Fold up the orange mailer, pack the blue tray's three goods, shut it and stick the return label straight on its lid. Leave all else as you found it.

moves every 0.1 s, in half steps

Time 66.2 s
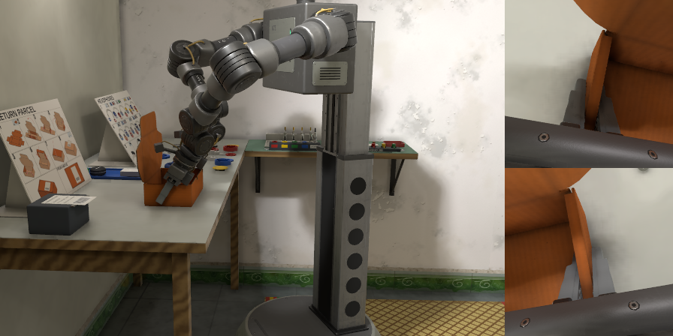C514 R438619684447585503506500600009e443519710 L433620632447585502506502600010e490522582

R497508501501500510525 L493520496498502511525
R502494501 L495500497
R506476499e514482476 L498478499
R511452498e508462477 L505460496502500511500
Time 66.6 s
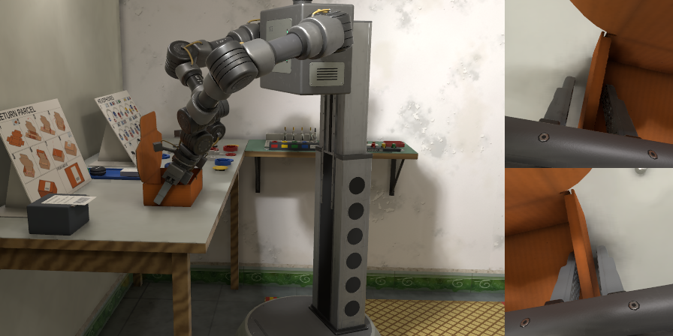C514 R438618685446584504507500600027e444518708 L432618632447585501507503600035e490521581

R518414498e505416474 L521438494506500499500
R517388511e499374480 L531426490507500486500
R498406554501500498500e473384523 L532428478507500476500
R474444600500500493534e439420580 L528438466507502471536
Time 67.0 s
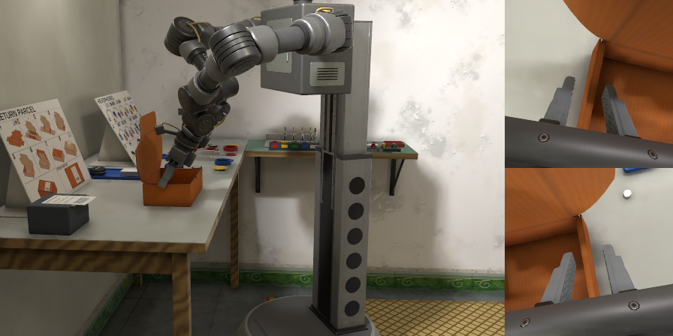C514 R440601686443582503506500600034e444498703 L436606631451587504507499600035e492509577

R456478630501502488500 L523452451507502468500
R446500637500502486500 L519464443507502468500
R430512626498502484500 L520470434507502468500
R410516601497500486500e431502711 L521474432507502471500
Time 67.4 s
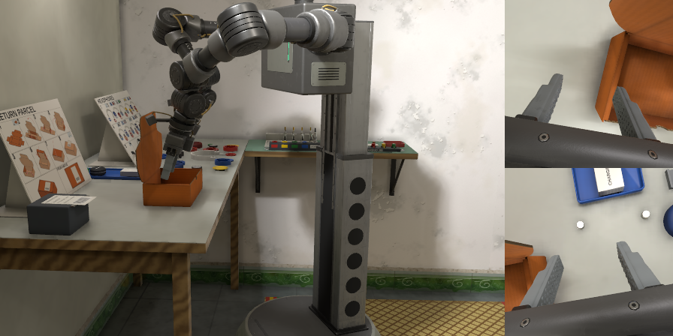C514 R429597714452587503507500600068e428492732 L441596619473596510507492599069e497498571

R394520561499500487500e452536716 L520484453505500482500
R383522530501500488500e477562696
R375522515501500488500e493556647
R369526513501498488500e500532587 L506502494
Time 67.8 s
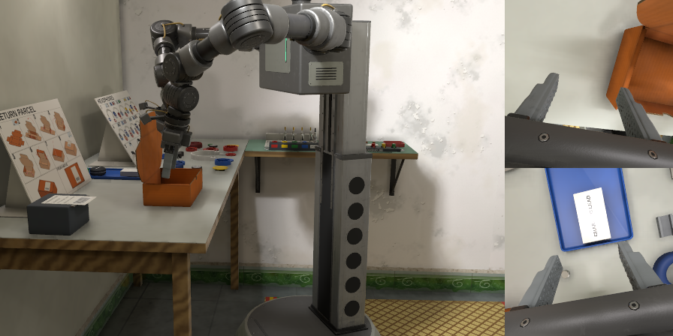C514 R405601724460592503507499600068e422500767 L444593613480597512506489599071e500495568

R364530512498498489500e503520538 L501504498
R361530513497500491500
R364528512499500494500 L500504500
R375526507e502554465
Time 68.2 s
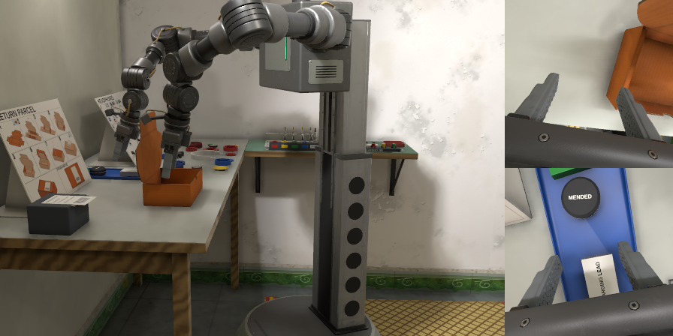C514 R380606727466594503507500600068e423504769 L443593613480597512506489599071e500495568

R422514501e502546475
R472506496 L505502496
hold
hold
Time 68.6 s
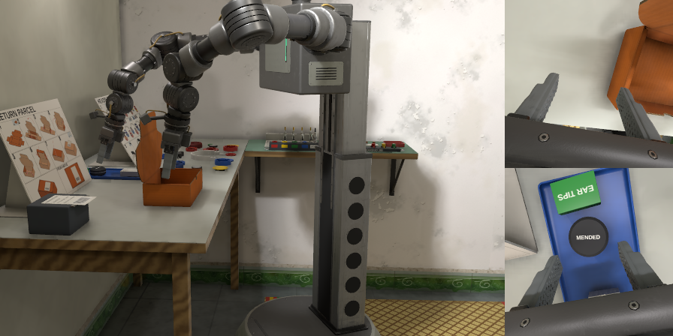C514 R366609728467594503507499600068e423509765 L443593613480597512506489599071e500495568

hold
hold
hold
R502502497 L506502499
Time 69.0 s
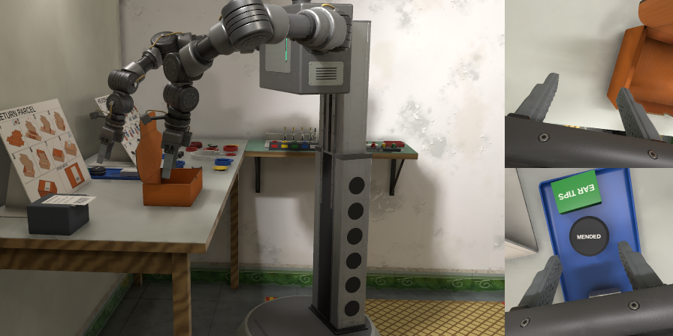C514 R366609728466594503507500600068e423509765 L443593613480597512506489599071e500495568

hold
R504500498
hold
hold
R503500499 L502502501
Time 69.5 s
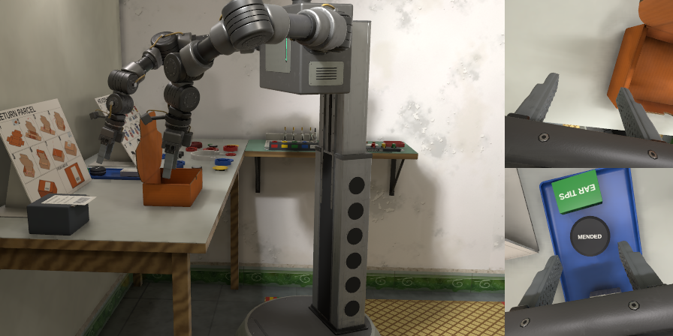C514 R366609728466594503507500600068e423509765 L444593613480597512506489599071e500495568

R498514503
R486538507
R480552508498502499500
R482548505
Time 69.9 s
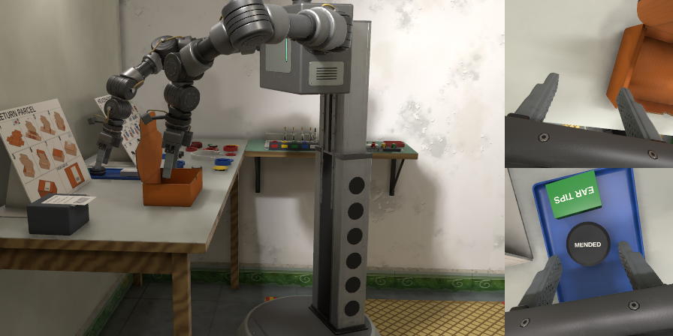C514 R363615729467594502507500600068e424514762 L444593613480597512506489599071e500496568

R492532502
R498520499
R500510500
hold
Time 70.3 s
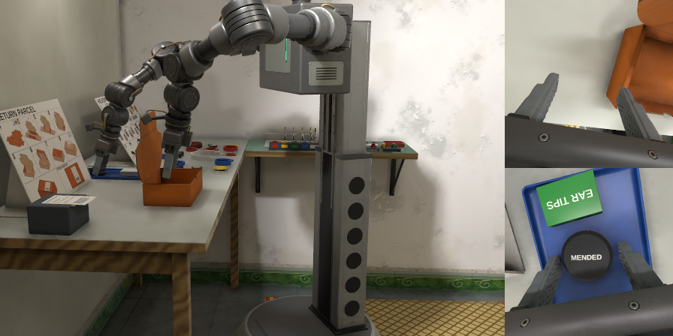C514 R361620729467594502507500600068e425519760 L444593613480597512506489599071e500496568

R504500498 L502502497
hold
R504500498502500501497
hold
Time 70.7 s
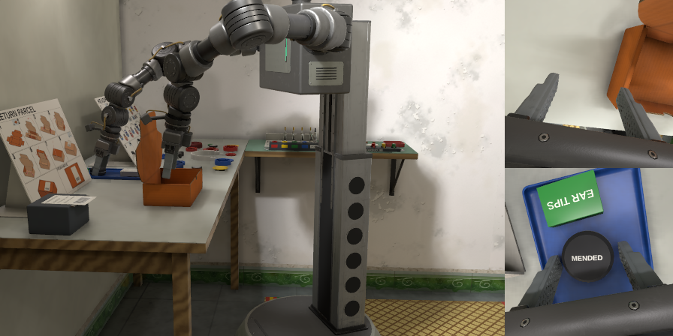C514 R361620729467594502507500600068e425519759 L444593613480597512506489599071e500496568

hold
R504498501500500500497
hold
R504500501499500502497
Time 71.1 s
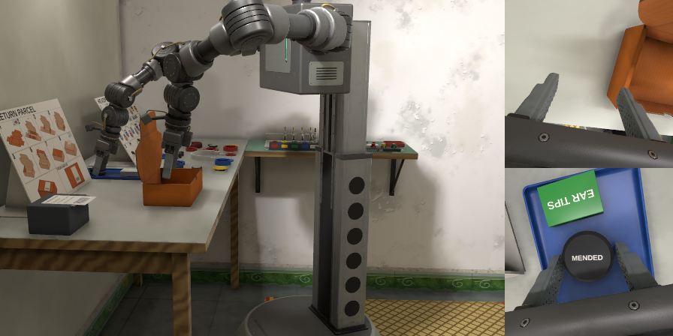C514 R361620729467594503507500600062e425519759 L444593613480597512506489599071e500496568

hold
R506500499500500500497
hold
R504500498500500500497
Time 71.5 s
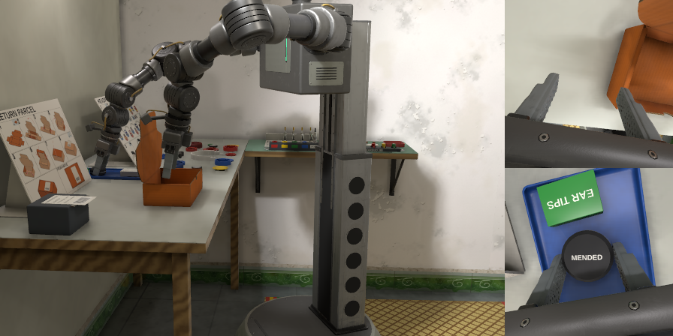C514 R361620729466594502507500600056e425519760 L444593613480597512506489599071e500496568

hold
R503500499500500500497
hold
hold
R506500499
R506500499500500500497
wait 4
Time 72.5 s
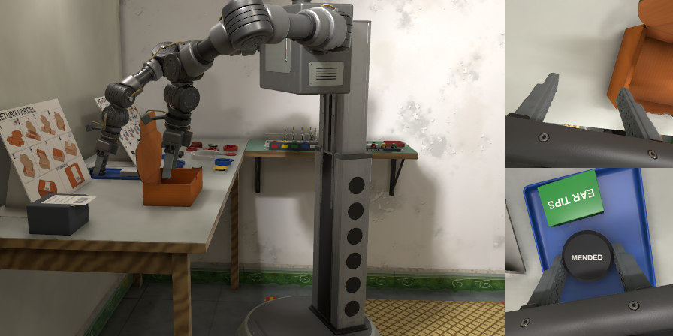C514 R361620729466594502507500600054e425519760 L444593613480597512506489599071e500496568

R505498503
hold
hold
hold
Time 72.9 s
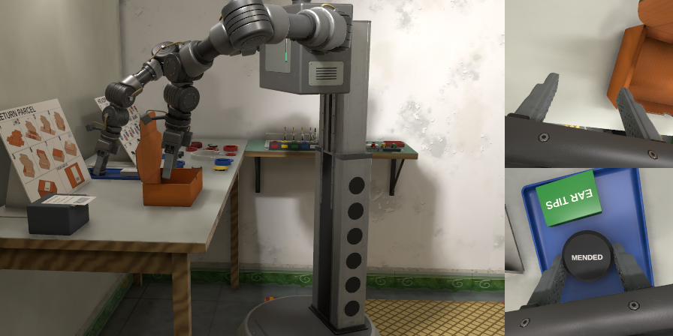C514 R361620729466594502507500600054e425518760 L444593613480597512506489599071e500496568

R524450497
R548406493
R579398490
R607426485e497442548
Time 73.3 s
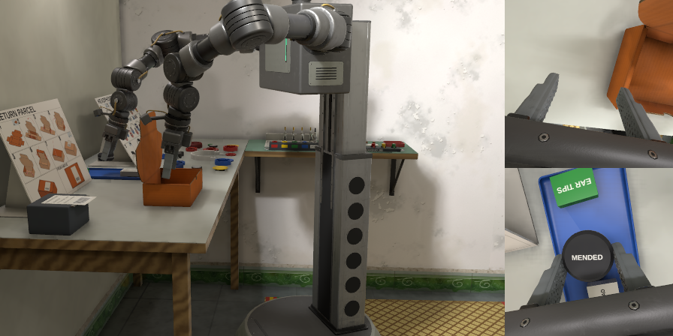C514 R369607728466594502507501600054e423507769 L444593613480597512506489599071e500496568

R622454476e499462533
R629474469e499478516
R633486471
R634488472
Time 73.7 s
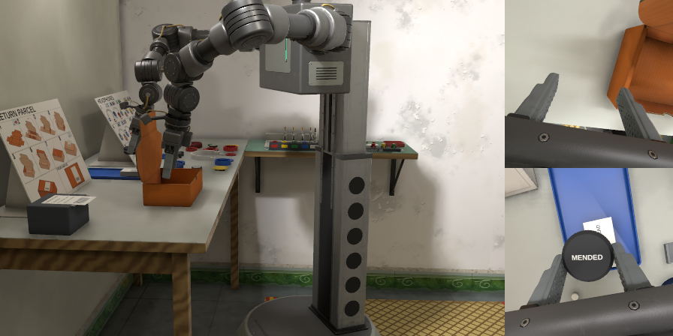C514 R397599723466594502507501600054e423501772 L444593613480597512506489599071e500496568

R636488473
R637488471e496492452
R638490467e499478420
R634488462e506468391
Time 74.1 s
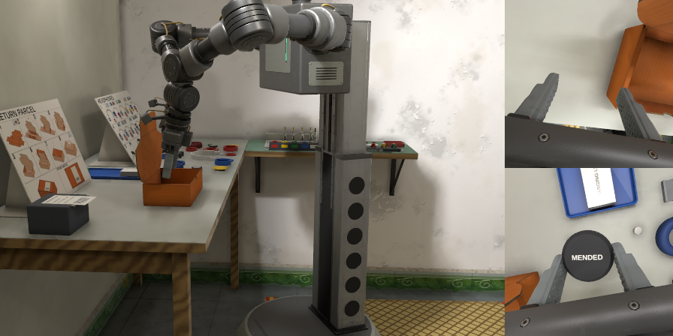C514 R424597717466594501507501600054e422499760 L444593613480597512506489599071e500496568

R622488444e519466368
R604488423e535458355
R577492400e542470369 L503502499
R550492382e543486396
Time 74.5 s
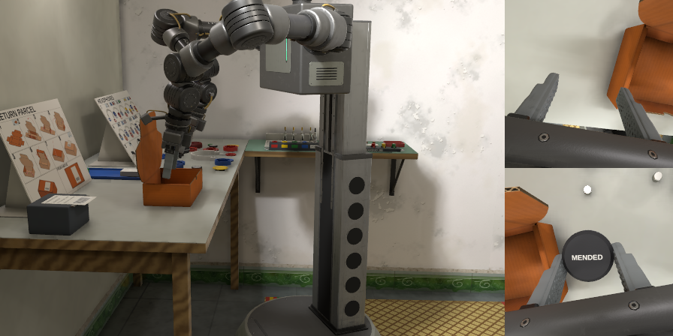C514 R441595703466594502507500600054e430492729 L444593613480597512506489599071e500496568

R534492371e542498415 Le480492515
R526500371e541506424
R522522377
R521554394
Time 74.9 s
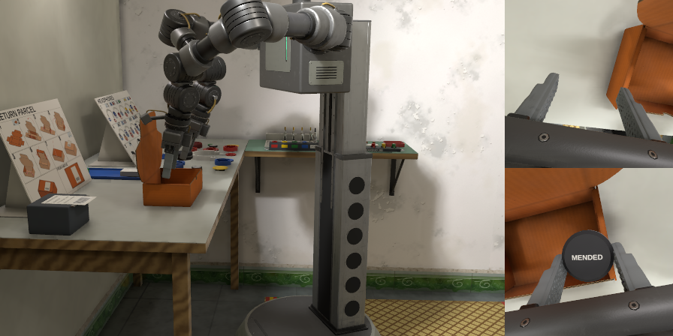C514 R447597675467594503507500600054e440493709 L444593613480597512506489599071e500494569

R514590432e522588471 L505502496
R506614470e512604493
R501598496e500596514
R501562503e493570524
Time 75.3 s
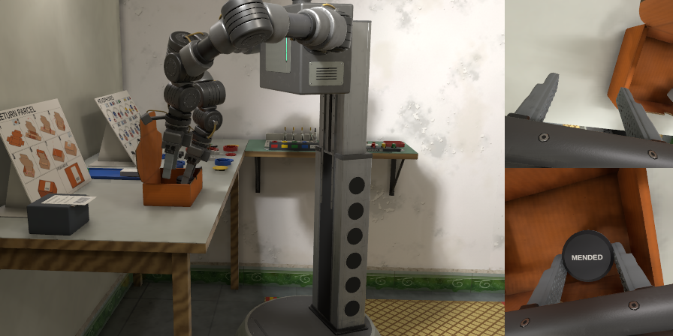C514 R448614669467594503507500600054e446511704 L444593613480597512506489599071e500494568

R502538504
R503524502 L503502499
R504512498
R501508498500500500510
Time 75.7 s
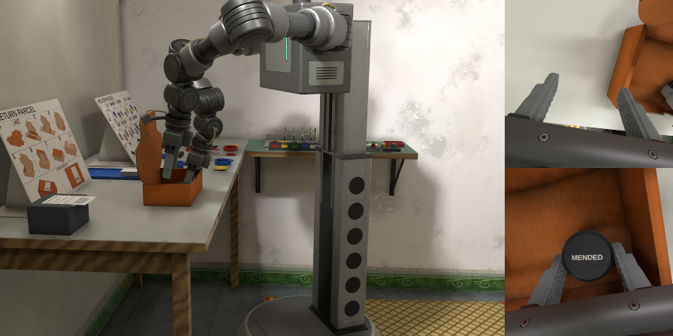C514 R448619669467594502507500600054e446517705 L444593613480597512506489599071e500495569

R501504498
L503500499
hold
R503500499
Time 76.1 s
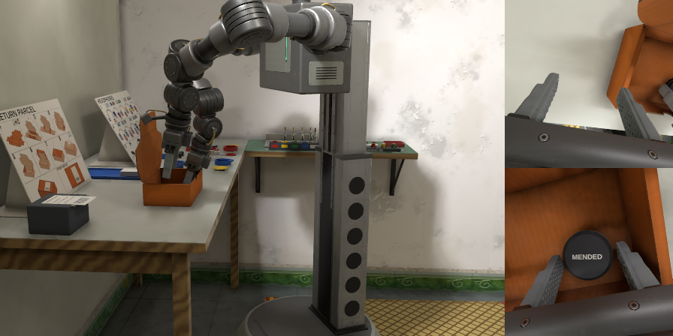C514 R448620669467594502507500600064e446517705 L444593613480597512506489599071e500494569

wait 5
R501502498
hold
R501502498
hold
hold
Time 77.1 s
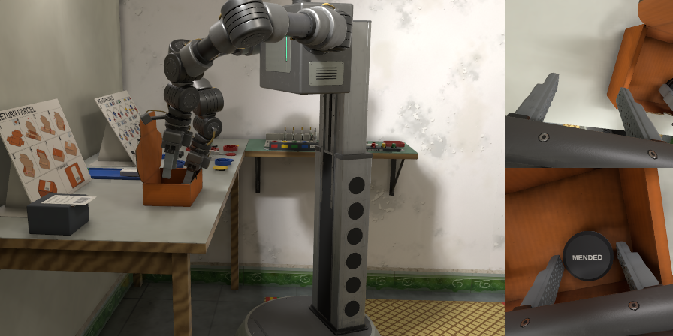C514 R448620669467594502507500600064e446517705 L444593613480597512506489599071e500494569

R501448498
R501398503
R491380528e460384531
R482400560500500500497e455390549
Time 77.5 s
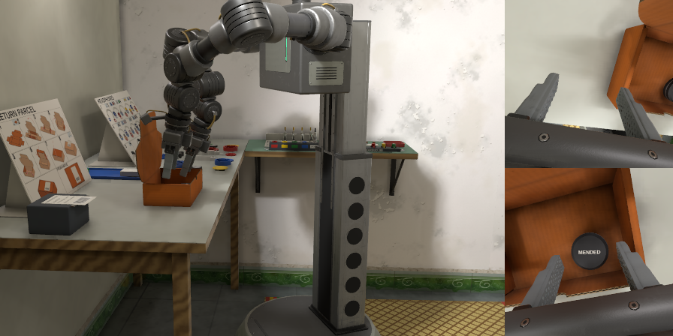C514 R447604671467594502507501600064e442504707 L444593613480597512506489599071e500495569

R469436593e442422586
R459470615501500496500e431462617
R455494629501502488497e427482648
R454500630501502481500e432484673 L500502500
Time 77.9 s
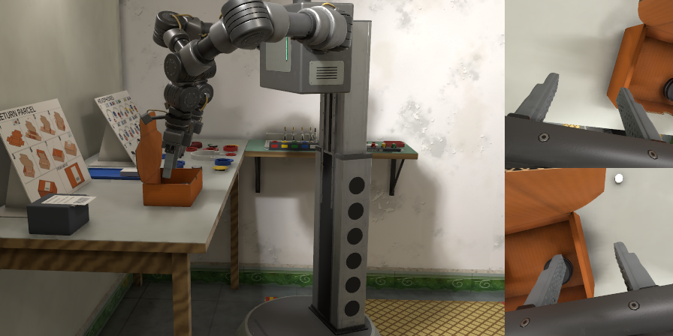C514 R439595692469595502507501600059e431493726 L444593613480597512506489599071e500494569

R456504627498500477500
R449504620498500477500
R433514604498500477500
R413526584500502478500 L504502498
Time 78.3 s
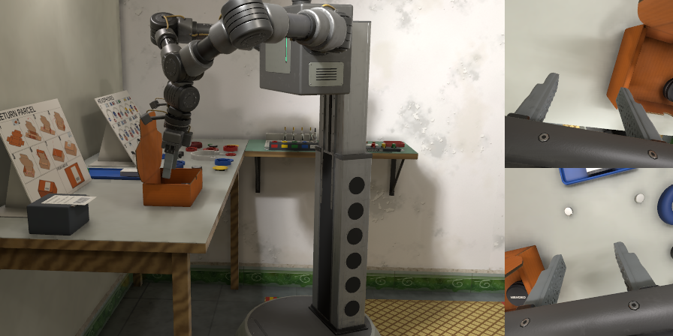C514 R429596714483599501508501600059e423493761 L444593613480597512506489599071e500495568

R392536557500502478500
R383542535500500478500e499528540
R377546521498500484500e497534501
R383542516498500492500e497540476
